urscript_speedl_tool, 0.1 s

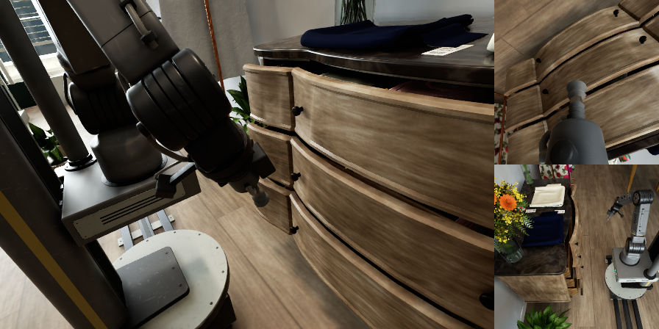R -14 246 308, 29 90 32, -34 -22 92, 40. Base. Camera 768, -7 51 86, 99 14 0

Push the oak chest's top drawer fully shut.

speedl(in_tool([-0.157, 0.057, 0.100, -0.21, -0.60, 0.29]), a=5)
rq_move(0)
set_base([0.000, 0.000, 0.00])
